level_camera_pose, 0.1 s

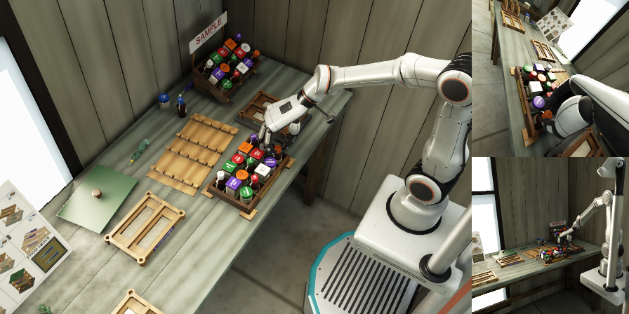R 136 1190 989, -2 100 -1, -98 -2 -19, 18, tips 21 48 176, 34 86 178, 9 87 178, -14 61 80, -31 59 72. Base. Camera 1288, -1 78 62, 100 1 0
R534797497498600499402498481018t500500500i500500500m500500500r500500500l500500500 B500500500

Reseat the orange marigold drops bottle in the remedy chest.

R534791497498600499402498481018l501500500
